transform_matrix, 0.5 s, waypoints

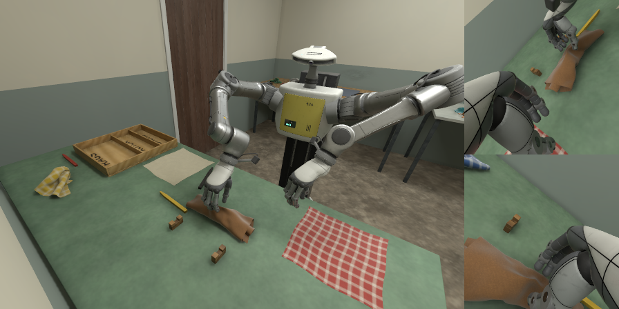R 796 -27 889, 0 0 -100, 100 -3 0, 34, tips 14 25 134, 25 76 136, 6 76 136, -11 76 131. L 663 197 944, 0 0 -100, -89 45 0, 32, tips 15 -27 134, 25 -75 135, 6 -75 136, -11 -75 132. Base. Camera 1235 318 1410, -72 -49 -50, -58 82 3
right matrix: 0.030 1.000 0.001 0.796 1.000 -0.030 -0.001 -0.027 0.000 0.001 -1.000 0.889; gripper: 0.034; thumb: 0.014 0.025 0.134; index: 0.025 0.076 0.136; middle: 0.006 0.076 0.136; ring: -0.011 0.076 0.131
left matrix: -0.449 -0.894 -0.002 0.663 -0.894 0.449 0.001 0.197 0.000 0.002 -1.000 0.944; gripper: 0.032; thumb: 0.015 -0.027 0.134; index: 0.025 -0.075 0.135; middle: 0.006 -0.075 0.136; ring: -0.011 -0.075 0.132
base: 0.000 0.000 0.000

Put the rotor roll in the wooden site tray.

right matrix: 0.030 1.000 0.000 0.786 1.000 -0.030 0.000 -0.050 0.000 0.000 -1.000 0.923; gripper: 0.043; thumb: 0.013 0.021 0.134; index: 0.025 0.081 0.136; middle: 0.006 0.080 0.135; ring: -0.012 0.080 0.131
left thumb: 0.015 -0.026 0.134
